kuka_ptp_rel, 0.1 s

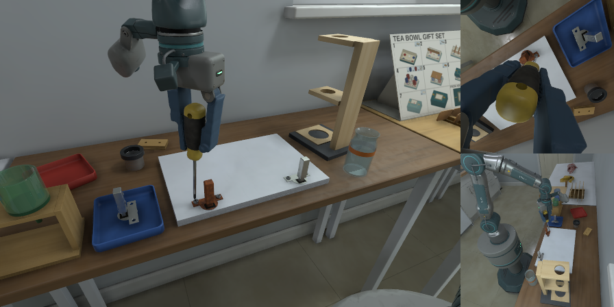R joints -10 9 117 0 54 66, 456 76 161, 0 0 -100, 83 56 0, 27. Torso joints 55. Base. Camera 88 210 378, 73 -43 -53, -50 -86 1

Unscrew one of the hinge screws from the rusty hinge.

PTP_REL {A1 0.08, A2 -0.07, A3 0.07, A4 0.02, A5 0.09, A6 11.68}
GRIP(18.5)
